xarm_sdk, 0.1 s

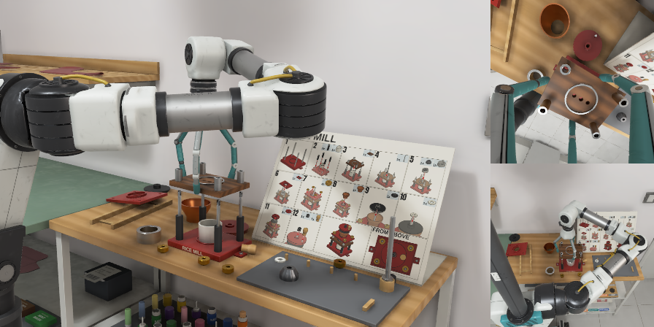R 424 -212 157, 0 1 -100, -8 -100 -1, 117, tips 0 -58 200, 60 34 199, -59 34 200. Base. Camera -531 -906 471, 83 50 -22, 52 -85 2
arm.set_servo_cartesian([424.4, -212.4, 157.5, -179.6, 0.0, -4.4])
arm.set_gripper_position(570)
arm.move_thumb(0.0, -58.5, 199.7)
arm.move_index(59.6, 34.4, 199.4)
arm.move_middle(-58.8, 34.1, 199.5)
base.move(0.0, 0.0, 0.0)

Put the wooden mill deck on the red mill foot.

arm.set_servo_cartesian([425.0, -216.3, 152.3, -179.9, -0.2, -4.5])
arm.set_gripper_position(496)
arm.move_thumb(0.0, -52.9, 199.7)
arm.move_index(21.7, 26.7, 197.5)
arm.move_middle(-20.9, 26.3, 197.4)
